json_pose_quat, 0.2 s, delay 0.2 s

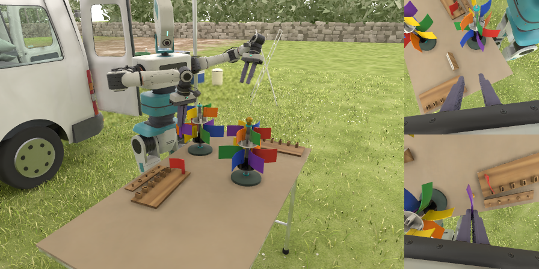R 403 -188 1026, -18 1 -98, -10 -99 1, 5. L 399 340 1159, -3 -42 -91, -100 5 1, 38. Base. Camera 1439 -1085 1527, -65 66 -38, 71 70 -1
{"right": {"position": [0.403, -0.188, 1.026], "rotation": [0.002, 0.994, -0.051, -0.092], "gripper": 0.005}, "left": {"position": [0.399, 0.340, 1.159], "rotation": [0.158, 0.674, -0.706, 0.147], "gripper": 0.038}, "base": [0.000, 0.000, 0.000]}

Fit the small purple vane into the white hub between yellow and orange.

{"right": {"position": [0.390, -0.103, 1.067], "rotation": [-0.016, 0.979, -0.184, -0.087], "gripper": 0.000}, "left": {"position": [0.399, 0.341, 1.159]}}
